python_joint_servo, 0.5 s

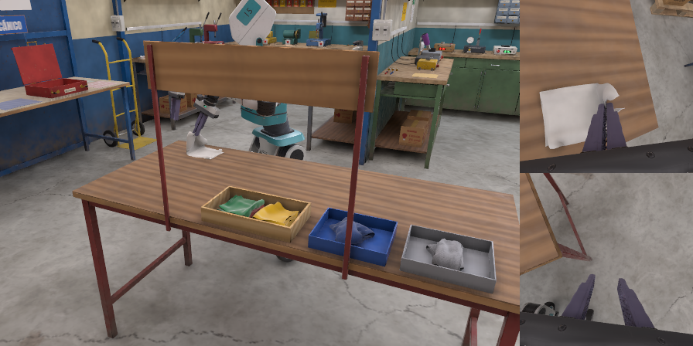R joints -50 122 42 113 98 -60 46, 468 -297 895, 21 6 -98, 2 -100 -6, 44. L joints 78 40 -76 114 68 -80 103, 500 89 907, 37 -23 -90, 43 -81 39, 3. Torso joints 312. Base. Camera 1278 1944 1523, -49 -78 -39, -85 53 0
right.servo_j([-0.865, 2.137, 0.726, 1.967, 1.710, -1.050, 0.800])
right.gripper.move(0.044)
left.servo_j([1.367, 0.697, -1.321, 1.989, 1.183, -1.393, 1.801])
left.gripper.move(0.003)
torso.move(0.312)
base.move(0.000, 0.000, 0.000)

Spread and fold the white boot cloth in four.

left.servo_j([1.263, 0.895, -1.280, 2.131, 1.141, -1.222, 1.778])
left.gripper.move(0.000)
